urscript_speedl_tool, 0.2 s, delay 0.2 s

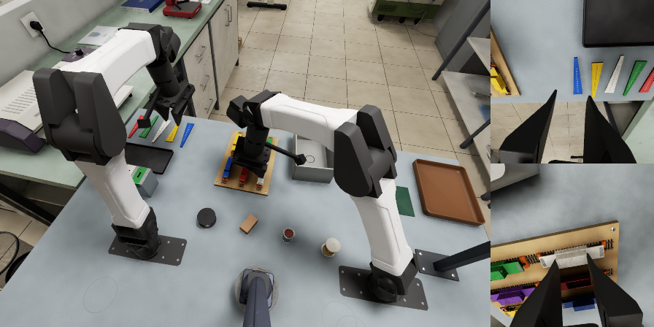R 55 599 414, -12 99 0, -22 -2 -98, 37. L -221 489 521, 3 97 22, -91 -7 42, 40. Camera 636, 0 80 59, 100 0 0

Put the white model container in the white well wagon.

speedl(in_tool([0.000, 0.000, 0.000, 0.00, 0.00, 0.00]), a=5) # right
rq_move(64) # right
speedl(in_tool([0.000, 0.000, 0.000, 0.00, 0.00, 0.00]), a=5) # left
rq_move(119) # left
